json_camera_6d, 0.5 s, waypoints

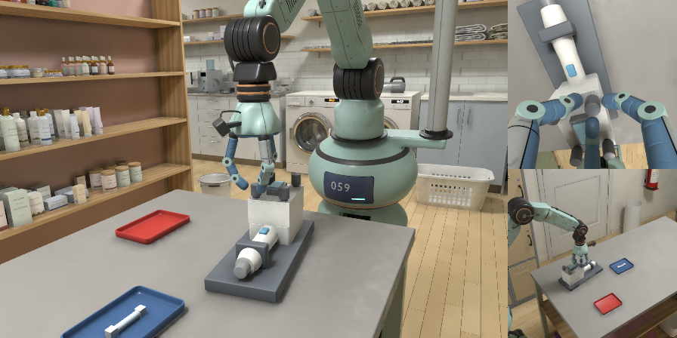R 4 25 716, 2 97 25, -39 -22 89, 27, tips 0 -22 147, 19 11 146, -19 11 146. Base. Camera 1145, -3 -97 -26
{"arm": {"position": [0.004, 0.025, 0.716], "rotation": [-0.920, 0.120, -0.373, -0.392, -0.222, 0.893], "gripper": 0.027, "thumb": [0.000, -0.022, 0.147], "index": [0.019, 0.011, 0.146], "middle": [-0.019, 0.011, 0.146]}, "base": [0.000, 0.000, 0.000]}

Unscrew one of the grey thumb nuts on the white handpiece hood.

{"arm": {"position": [0.004, 0.026, 0.716], "rotation": [-0.944, -0.063, 0.323, 0.328, -0.248, 0.912], "gripper": 0.017, "thumb": [0.000, -0.016, 0.147], "index": [0.014, 0.008, 0.146], "middle": [-0.015, 0.009, 0.146]}, "base": [0.000, 0.000, 0.000]}
